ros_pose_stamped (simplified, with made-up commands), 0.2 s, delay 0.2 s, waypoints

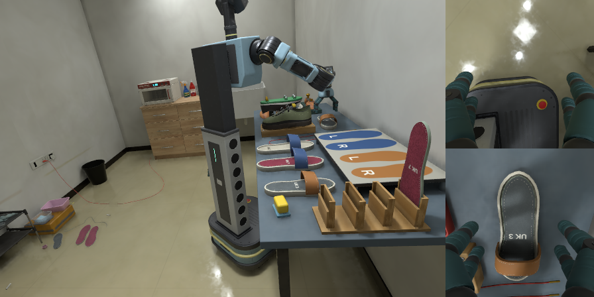R 514 -262 881, 0 0 -100, 70 -71 0, 97, tips 18 -59 130, 19 55 131, -19 56 131, -19 -57 130. L 14 275 497, 16 24 -96, 99 -7 14, 112, tips 19 66 131, 19 -66 131, -19 -66 131, -19 66 131. Base. Camera -838 -1024 1281, 54 76 -37, 77 -62 -14
right_pose: {position: {x: 0.5141, y: -0.2618, z: 0.8813}, orientation: {x: -0.925, y: -0.380, z: -0.002, w: 0.000}}
right_gripper: {position: 0.0975}
right_thumb: {thumb_x: 0.0184, thumb_y: -0.0586, thumb_z: 0.1303}
right_index: {index_x: 0.0186, index_y: 0.0551, index_z: 0.1310}
right_middle: {middle_x: -0.0186, middle_y: 0.0555, middle_z: 0.1310}
right_ring: {ring_x: -0.0186, ring_y: -0.0569, ring_z: 0.1304}
left_pose: {position: {x: 0.0143, y: 0.2748, z: 0.4965}, orientation: {x: -0.719, y: -0.680, z: -0.143, w: 0.034}}
left_gripper: {position: 0.1117}
left_thumb: {thumb_x: 0.0186, thumb_y: 0.0661, thumb_z: 0.1310}
left_index: {index_x: 0.0186, index_y: -0.0661, index_z: 0.1310}
left_middle: {middle_x: -0.0186, middle_y: -0.0661, middle_z: 0.1310}
left_ring: {ring_x: -0.0186, ring_y: 0.0661, ring_z: 0.1310}
base: {forward: 0.0000, left: 0.0000, turn_left: 0.000}

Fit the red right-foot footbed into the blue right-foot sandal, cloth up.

right_pose: {position: {x: 0.5138, y: -0.2621, z: 0.9854}, orientation: {x: -0.925, y: -0.380, z: 0.001, w: 0.000}}
right_gripper: {position: 0.0943}
right_thumb: {thumb_x: 0.0184, thumb_y: -0.0551, thumb_z: 0.1314}
right_middle: {middle_x: -0.0186, middle_y: 0.0553, middle_z: 0.1309}
right_ring: {ring_x: -0.0186, ring_y: -0.0556, ring_z: 0.1308}
left_pose: {position: {x: 0.0140, y: 0.2749, z: 0.4966}, orientation: {x: -0.719, y: -0.681, z: -0.138, w: 0.031}}
base: {forward: -0.0001, left: 0.0000, turn_left: 0.000}
